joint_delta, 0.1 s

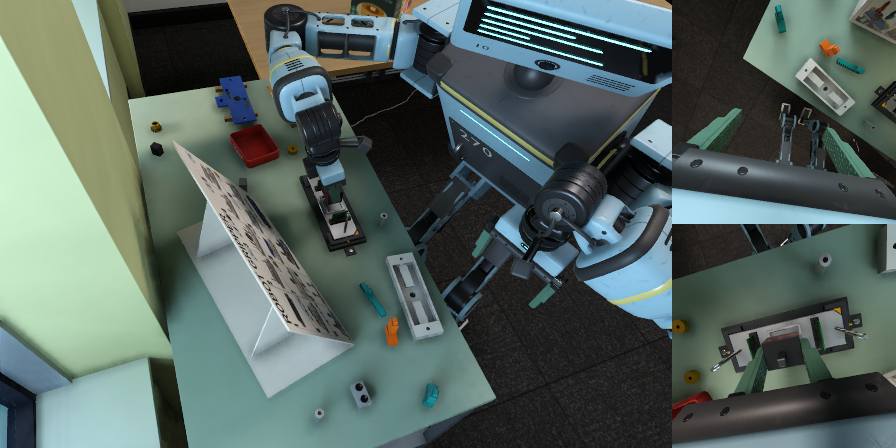R joints 118 50 -86 120 -79 92 91, 407 -197 77, -20 7 -98, 37 93 -1, 43. L joints 132 50 -71 127 112 -107 81, 380 207 227, 0 0 -100, 0 -100 0, 110. Torso joints 332. Base. Camera 888 267 874, -43 -39 -81, -75 65 9

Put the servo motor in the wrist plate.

R490497497503491491494490 L500501500500500500500500 B500500500
